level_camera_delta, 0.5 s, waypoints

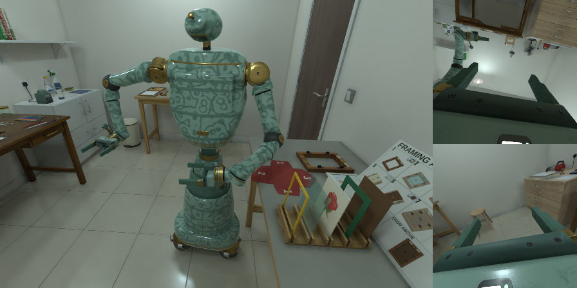R -617 503 894, -32 7 -95, -95 1 32, 110. L -111 467 674, -99 7 14, -14 -2 -99, 110. Base. Camera 573, 1 45 90, 100 -2 0

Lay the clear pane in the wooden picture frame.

R500500500 L575440469462498476482 B500500500
